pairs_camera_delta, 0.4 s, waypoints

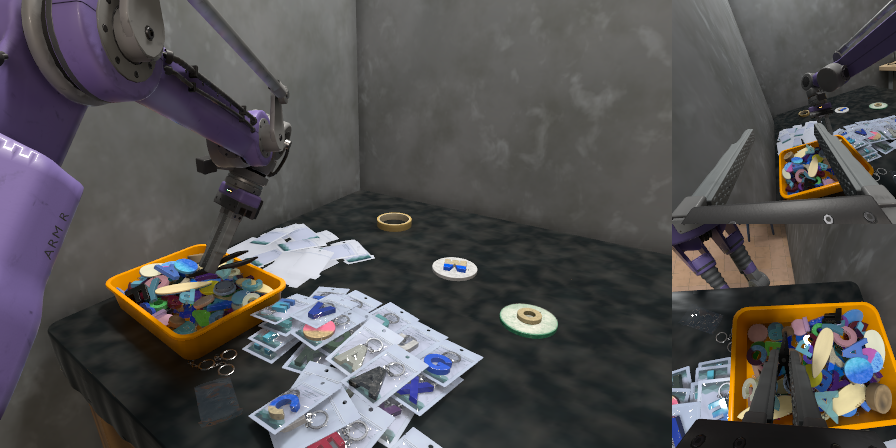R -215 67 755, -40 92 0, -62 -27 73, 13. L -459 -87 595, 70 -22 68, 70 43 -57, 80. Camera 451, -4 -92 -38

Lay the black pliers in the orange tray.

R: position x=-7 y=+25 z=+30 rotation rx=-0.5 ry=-10.7 rz=-4.3 grip=-5 | L: position x=+0 y=+0 z=+0
